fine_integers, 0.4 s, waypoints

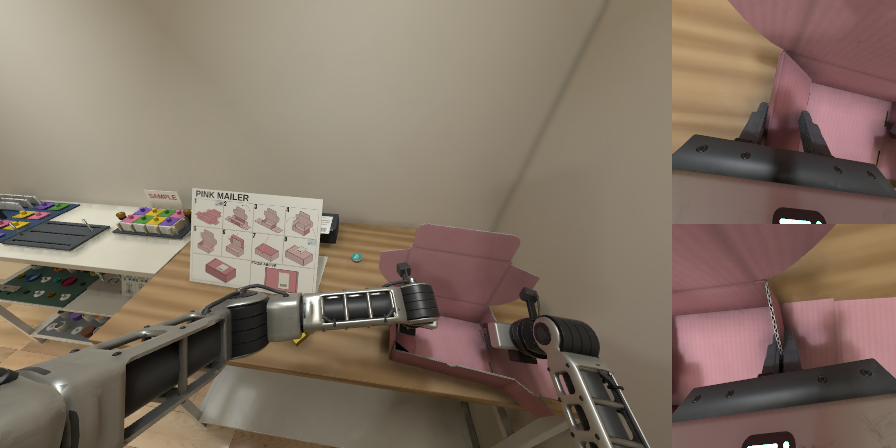R 500 -282 28, 47 6 -88, 13 -99 0, 2. L 485 -62 58, 47 -2 -88, 0 -100 2, 44. Base. Camera 124 21 574, 80 20 -57, 24 -97 0
50025,-28159,2840,-30100,-1940,-7553,216,48488,-6161,5776,30301,12,7480,4372,0,0,0

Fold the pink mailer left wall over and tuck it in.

49835,-28038,2212,-30177,-2030,-7160,0,48438,-5664,4615,30595,-14,7268,4302,-11,7,1
